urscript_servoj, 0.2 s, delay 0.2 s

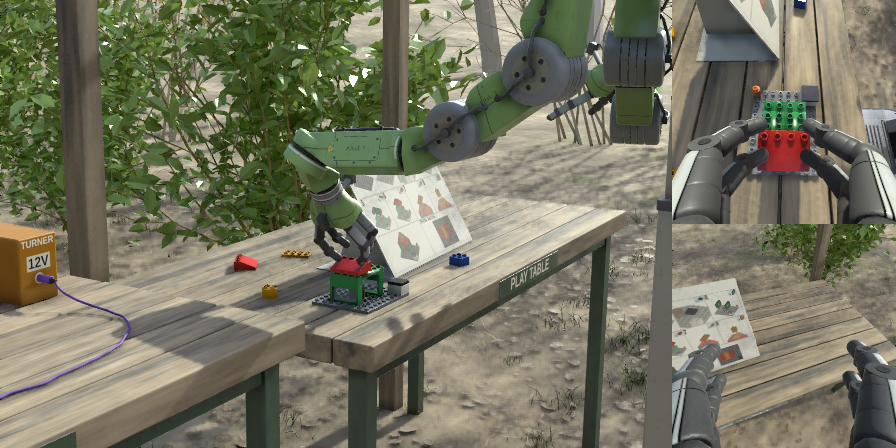R joints 78 -13 47 88 77 -104 74, 354 -618 339, 77 -26 -58, -31 -95 1, 126, tips 18 -74 147, 18 74 147, -18 74 147, -18 -74 147. L joints -3 7 36 42 67 -101 31, 540 30 107, 0 -57 -82, -100 0 0, 35, tips 18 26 146, 18 -25 146, -18 -24 146, -18 26 146. Torso joints 777. Base. Camera -492 1719 585, 52 -83 -21, -84 -54 0
servoj([1.3531, -0.2349, 0.8123, 1.5341, 1.3500, -1.8204, 1.2981]) # right
rq_move(0) # right
set_thumb([0.018, -0.074, 0.147]) # right
set_index([0.018, 0.074, 0.147]) # right
set_middle([-0.018, 0.074, 0.147]) # right
set_ring([-0.018, -0.074, 0.147]) # right
servoj([-0.0490, 0.1161, 0.6282, 0.7345, 1.1610, -1.7692, 0.5334]) # left
rq_move(184) # left
set_thumb([0.018, 0.026, 0.146]) # left
set_index([0.018, -0.025, 0.146]) # left
set_middle([-0.018, -0.024, 0.146]) # left
set_ring([-0.018, 0.026, 0.146]) # left
set_torso([0.777])
set_base([0.000, 0.000, 0.0000])

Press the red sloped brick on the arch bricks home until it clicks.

servoj([1.3444, -0.2303, 0.8105, 1.5308, 1.3404, -1.8152, 1.3004]) # right
servoj([-0.0589, 0.1475, 0.5541, 0.7018, 1.1277, -1.6854, 0.4648]) # left
rq_move(182) # left
set_index([0.018, -0.026, 0.146]) # left
set_middle([-0.018, -0.027, 0.147]) # left
set_ring([-0.018, 0.026, 0.147]) # left
set_torso([0.776])
set_base([0.000, 0.000, -0.0001])
